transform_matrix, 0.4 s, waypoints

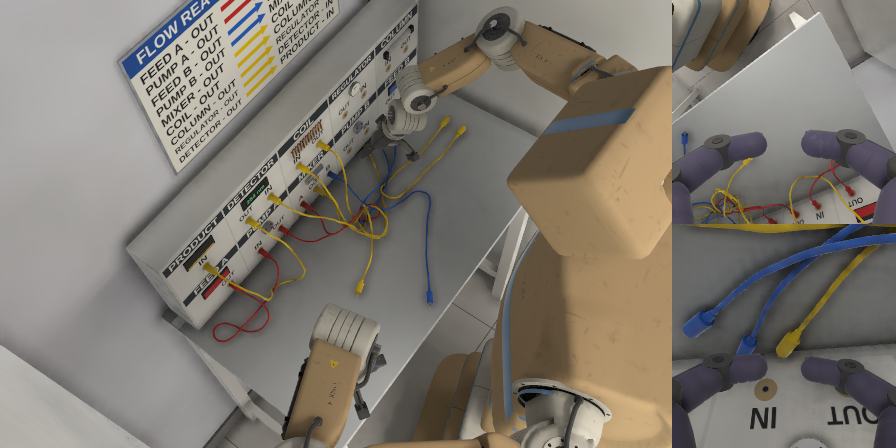R 503 -424 40, 40 -21 -89, 46 89 1, 21, tips 0 -19 130, 0 19 130. L 334 180 231, 9 -11 -99, 77 64 0, 22, tips 0 20 130, 0 -19 131. Base. Camera 134 492 1390, 25 -44 -86, -93 -35 -9
right matrix: -0.789 0.464 0.403 0.503 0.416 0.886 -0.205 -0.424 -0.452 0.005 -0.892 0.040; gripper: 0.021; thumb: 0.000 -0.019 0.130; index: 0.000 0.019 0.130
left matrix: -0.635 0.767 0.093 0.334 0.759 0.642 -0.106 0.180 -0.141 0.003 -0.990 0.231; gripper: 0.022; thumb: 0.000 0.020 0.130; index: 0.000 -0.019 0.131
base: 0.000 0.000 0.000

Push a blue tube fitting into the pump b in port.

right matrix: -0.788 0.465 0.403 0.511 0.417 0.885 -0.207 -0.423 -0.453 0.005 -0.892 0.006; gripper: 0.022
left matrix: -0.635 0.767 0.093 0.334 0.759 0.642 -0.107 0.180 -0.142 0.003 -0.990 0.231
